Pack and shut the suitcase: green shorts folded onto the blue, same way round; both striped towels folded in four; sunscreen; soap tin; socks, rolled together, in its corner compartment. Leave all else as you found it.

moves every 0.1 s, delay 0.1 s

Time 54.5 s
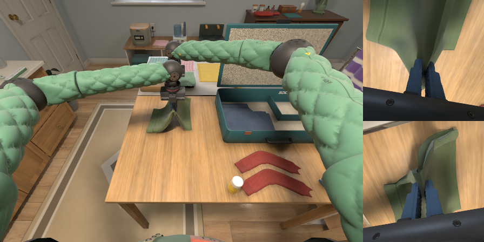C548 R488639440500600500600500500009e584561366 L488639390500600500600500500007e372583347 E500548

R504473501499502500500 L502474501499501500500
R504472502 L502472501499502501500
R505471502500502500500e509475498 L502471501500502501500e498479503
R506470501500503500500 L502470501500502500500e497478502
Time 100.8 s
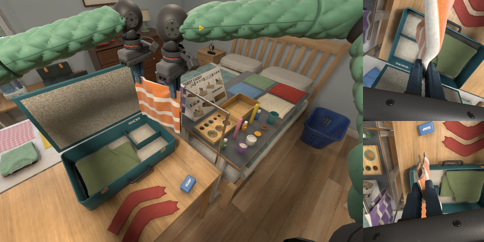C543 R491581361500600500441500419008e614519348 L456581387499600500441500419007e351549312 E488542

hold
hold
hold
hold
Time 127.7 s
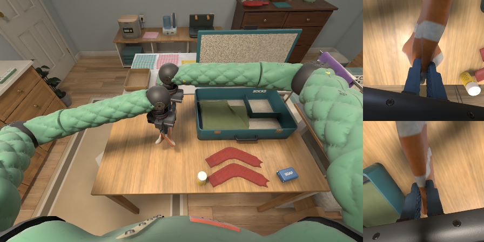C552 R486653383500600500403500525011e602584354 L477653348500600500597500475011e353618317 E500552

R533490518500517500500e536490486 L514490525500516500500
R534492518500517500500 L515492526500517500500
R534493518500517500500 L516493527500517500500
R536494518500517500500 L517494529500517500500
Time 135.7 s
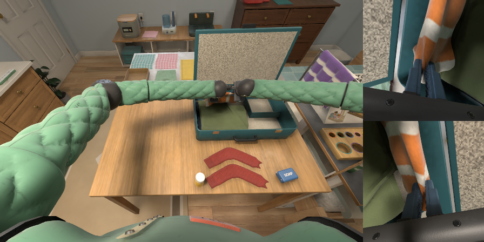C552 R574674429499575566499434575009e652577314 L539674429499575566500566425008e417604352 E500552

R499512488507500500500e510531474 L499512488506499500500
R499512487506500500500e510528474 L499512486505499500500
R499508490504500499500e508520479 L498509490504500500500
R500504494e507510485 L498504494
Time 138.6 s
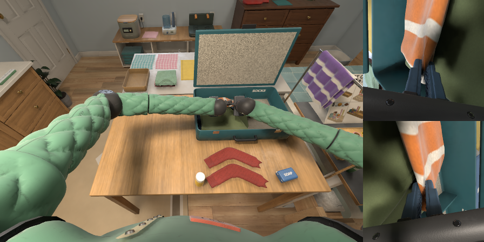C552 R575686417499572570499430572009e654617289 L539685416500571570501570429008e417613349 E500552

R500502498499500500500 L499503497499500500500
hold
hold
R499501499500500500515 L498500500500500500515
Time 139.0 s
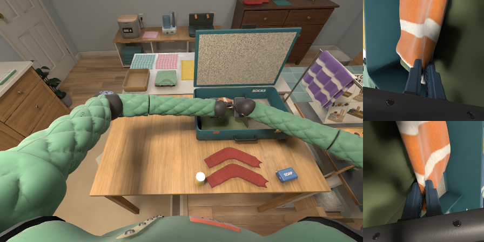C552 R576687416499573568499432573009e655617289 L540687415499573569501569427008e417613349 E500552

L498500499
hold
hold
hold
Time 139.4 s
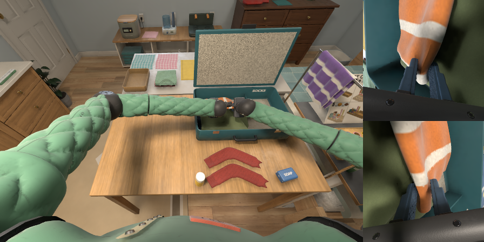C552 R576687416499573568499432573024e654617288 L539687415499573569501569427023e417613349 E500552

hold
hold
hold
hold
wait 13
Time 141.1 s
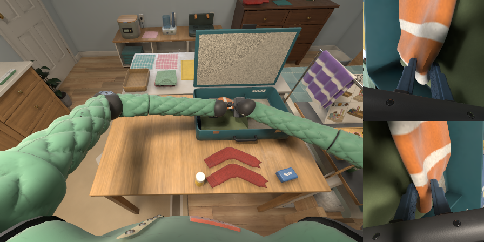C552 R576687416499573568499432573024e655617288 L539687415499573569501569427023e417613349 E500552

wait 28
R499500499500500500509 L499500499500500500509
hold
hold
hold
R498499498 L499500499
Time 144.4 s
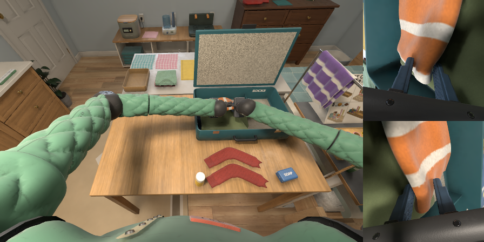C552 R576687416499573568499432573033e655616288 L539687415499573568501568427032e417613349 E500552

R498496494498500499500 L499496494498500500500
R499491489496500499500 L499491489496500500500
R499486486494500500500 L498486486494499500500
R498482484492500500503 L498482484492500500503e514492505
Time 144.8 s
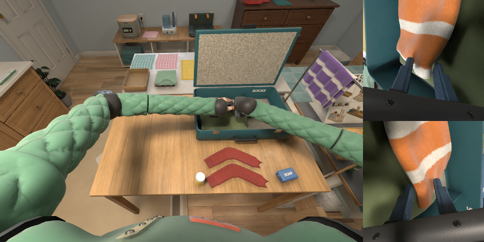C552 R576684412499576565499435576033e656615288 L539684411499576565501565424032e416613349 E500552

R498478485490500500500 L498479485490500500500e515489507
R498474485487500500506 L499475486487500500503
R498472486485500500500 L499472487485500500500
R499470488484500500503e509475506 L499470488484500499503
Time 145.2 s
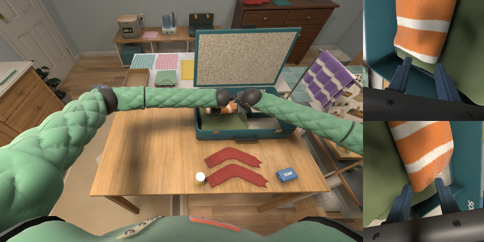C552 R575674406499585552499448585039e659608290 L539674405499586552501552414038e414608351 E500552

R499470489484500500500 L499470489485500500500
R499468489484500500504 L500468489485500500504
R499469488485500500500 L500469489485500500500
R498471490486500499503 L499472489487500500503
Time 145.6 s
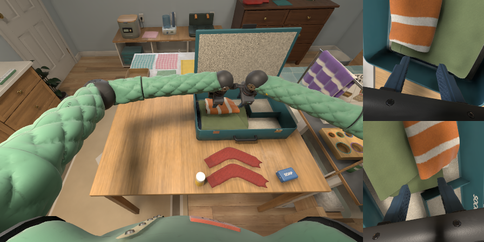C552 R576660402499595531499469595046e660600295 L540660401500595531501531405045e413603353 E500552

R498472491488500499500 L499473490488500500500e524488507
R498475492489500500500 L499476492489499500500
R498479493491500500500 L499479494491499500500
R497484495493500500500 L498485495493500500500
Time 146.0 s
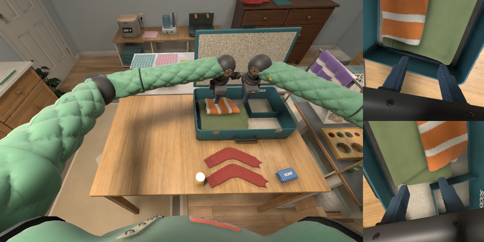C552 R576649398500599514499486599049e658595299 L540649397499599514501514401048e413599354 E500552

R498491497495500500500 L498491497
hold
R498500499
hold
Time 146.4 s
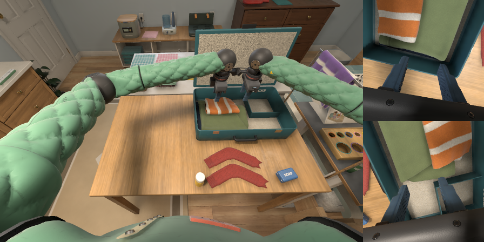C552 R575646397500600509499491600049e657594301 L539645396499600509501509400048e413598355 E500552

hold
hold
R498500499
R498499498
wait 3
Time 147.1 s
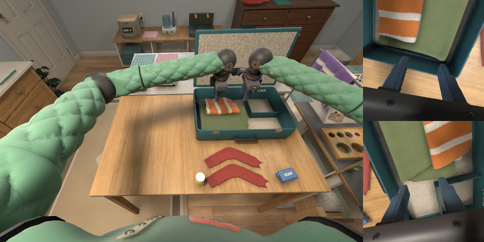C552 R575645396500600509499491600049e657594301 L540645396499600509501509400048e414598355 E500552

R502490497499495500503 L499490501499503500503
R506480495498490499504 L501479503498506500504
R510473494498488499500 L503473504498507500500
R511473494498487499500 L503473505497508500500
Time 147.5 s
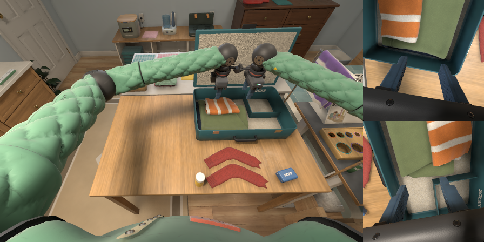C552 R578640395500600507489493599053e659591301 L540639397500600507496507400052e414595356 E500552

R513471493497486499500 L505471505497509500500
R514471493496485499500e515479486 L507470505497509500503
R515470493496484499500e516479484 L508471505497509500500
R517470493497483500503e515483482 L509470505497510500500
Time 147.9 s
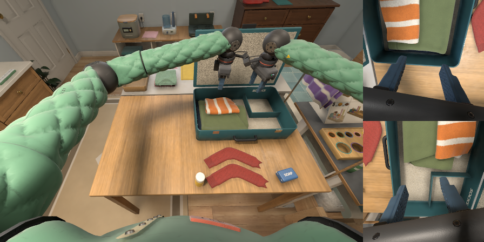C552 R584627393500600503468497595053e662584299 L543627400500600503482503402055e417588358 E500552

R518472492498483500500 L509472504498511501500
R520472492499483499500 L511472504499512500500
R520472492500483499500 L514472504500513500500
R521473492500483500500 L515473503500513500503e546474505
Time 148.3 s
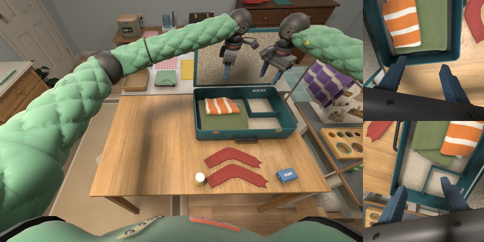C552 R593614390500600501444500583056e666577294 L548614402500600500465500406055e423580360 E500552

R521474492499483500500 L517475503500513500500e548476503
R522475493500483500503 L518476504501512500500
R521478494500484500500 L519479502500512500500
R522480493500485499504 L519480502500512499500
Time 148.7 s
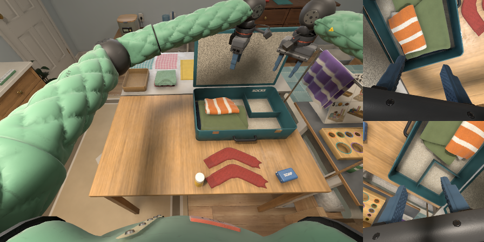C552 R603603387500600501425499566056e670571288 L556603404499600500448500415058e431571362 E500552

R521482494500486500500 L520482502500511499500
R521483494500486500500 L519484502501510500500
R519485495500487500500 L519485501501509500500
R516488495499490500500 L516488501500508500500
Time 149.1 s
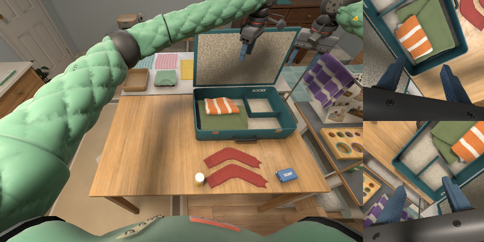C552 R613596384500600501412499548060e673567281 L565595405499600501434500424058e440565362 E500552

R507493497499494500500 L508494500
R500498499 L501498499
L497500500500500499500
hold
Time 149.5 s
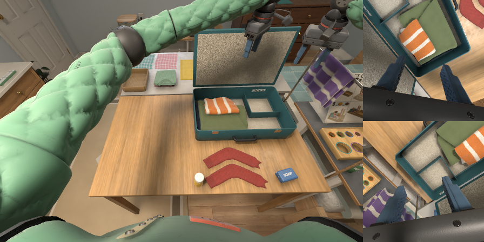C552 R617593384500600500409500541060e673565279 L568593405499600500430500428058e444562362 E500552

hold
hold
R498499498 L500500497
R497499498
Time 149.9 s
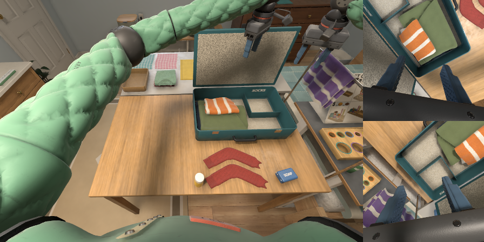C552 R617593383500600500409500541060e674565278 L568593405500600500430500428058e444562361 E500552

L500501499
hold
hold
hold
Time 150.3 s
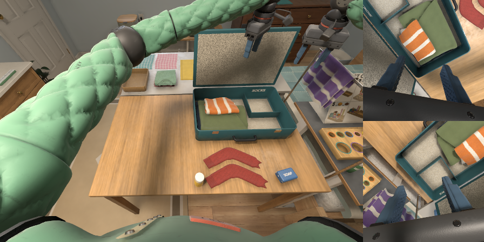C552 R617593383500600500409500541060e674565279 L569593405500600500430500428058e445563362 E500552

R497500500 L498500499
R495500500 L496500499 B501499499
R493500500 L493500499 B501498498
R491500501500499500500 L492500499 B501497498
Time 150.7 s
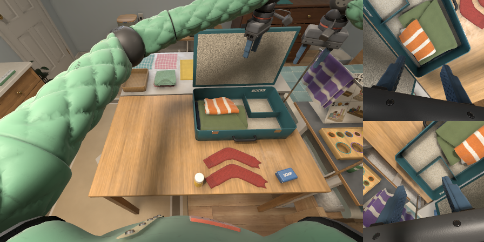C552 R616593384500600500409500541060e674565279 L568593405500600500430500428058e444563362 E500552

R489500501 L490500500500499500500 B501496497
R487500502500499500500 L488501501 B501496495
R486500503500499500500 L486501500500499500500 B501495494
R483500503500499500500 L484500500500498500500e519496498 B502494493
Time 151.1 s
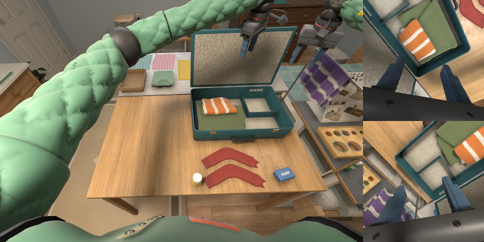C552 R612593385500600500408500540060e673566282 L564593406500600500431500428058e441563362 E500552

R482500503500498500500 L482500501e518495499 B502493493
R480501504500498500500e499503501 L480501502500498500500 B503492492
R478500505500498500500e498501503 L478501501 B503491491
R477500505500498500500 L476500501500498500500 B503490490
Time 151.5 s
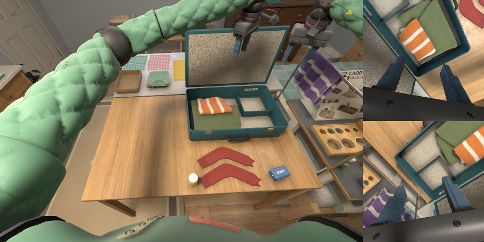C552 R605593387500600501407500538060e670567288 L557593407500600501433500425058e434563363 E500552

R475501504500498500500 L474500501500498500500 B503489489
R474500504500498500500 L473500500500498500500 B504489488
R470499504500497500500 L470500499500498500500 B504489487
R468499503500497500500 L467500499500497499500 B504488487
